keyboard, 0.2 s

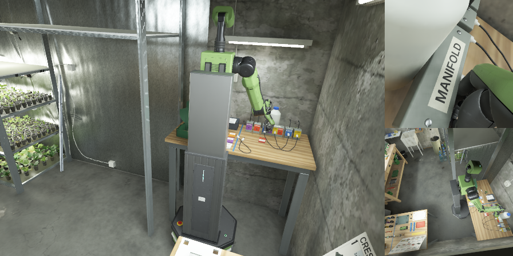R 632 757 1743, -31 95 9, 81 31 -49, 0, tips 4 44 121, 23 48 123, 6 59 127, -10 43 56. Base. Camera 1688, 2 40 92, 100 -4 0

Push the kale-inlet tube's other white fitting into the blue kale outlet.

> a1 r1 w1 thumb -1 0 2 index 1 1 1
